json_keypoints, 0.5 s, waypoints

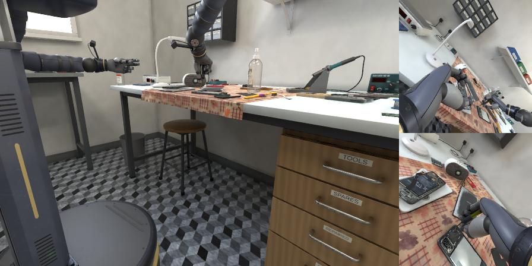R 590 -107 816, 17 7 -98, 92 35 19, 2, tips 15 37 124, 24 57 126, 6 52 124, -10 43 56, -22 41 51. L 470 230 905, 29 -96 0, -96 -29 0, 35, tips 15 -22 124, 24 -72 125, 6 -72 125, -10 -40 66, -22 -39 59. Base. Camera -222 -693 856, 77 56 -29, 59 -81 0
{"right": {"points": [569.0, -115.3, 933.6, 579.5, -110.9, 813.6, 600.0, -103.1, 817.8], "thumb": [14.8, 37.3, 123.7], "index": [24.5, 56.8, 125.8], "middle": [6.3, 52.4, 124.2], "ring": [-9.8, 42.5, 55.8], "little": [-21.8, 41.5, 51.0]}, "left": {"points": [434.7, 345.0, 904.5, 443.6, 222.2, 904.6, 496.1, 238.3, 904.8], "thumb": [15.4, -22.1, 124.1], "index": [23.6, -72.0, 125.2], "middle": [6.0, -71.9, 125.3], "ring": [-9.7, -39.9, 65.7], "little": [-21.6, -38.5, 59.3]}, "base": [0.0, 0.0, 0.000]}

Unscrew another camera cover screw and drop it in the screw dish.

{"right": {"points": [574.4, -124.2, 924.7, 581.5, -115.2, 804.9, 595.3, -101.1, 808.4], "thumb": [16.4, 46.4, 120.7], "index": [22.5, 49.2, 122.9], "middle": [6.5, 52.8, 124.8], "ring": [-10.2, 42.2, 56.1], "little": [-21.3, 41.3, 51.3]}, "left": {"points": [436.0, 345.1, 904.1, 445.1, 222.4, 904.2, 497.3, 238.4, 904.3], "thumb": [15.6, -22.1, 124.4], "index": [23.6, -71.5, 125.2], "middle": [6.0, -72.0, 125.3], "ring": [-9.8, -39.9, 65.7], "little": [-21.4, -39.0, 58.7]}}
